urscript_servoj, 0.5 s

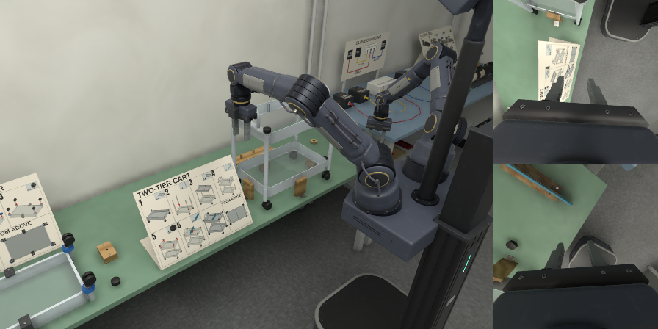R joints 39 47 13 91 138 -41 57, 452 -407 835, -1 3 -100, -82 -57 -1, 46. L joints 44 28 46 76 140 -84 -81, 482 394 1128, 0 1 -100, -99 -12 0, 46. Torso joints 586. Base. Camera -493 1109 1791, 67 -51 -55, -61 -80 -1
servoj([0.6747, 0.8289, 0.2318, 1.5960, 2.4096, -0.7116, 0.9930]) # right
rq_move(149) # right
servoj([0.7749, 0.4837, 0.8017, 1.3304, 2.4429, -1.4740, -1.4087]) # left
rq_move(149) # left
set_torso([0.586])
set_base([0.000, 0.000, 0.0000])

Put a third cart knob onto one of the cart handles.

servoj([0.7753, 0.4831, 0.8019, 1.3312, 2.4437, -1.4744, -1.4087]) # left
set_base([0.081, 0.083, 0.0000])
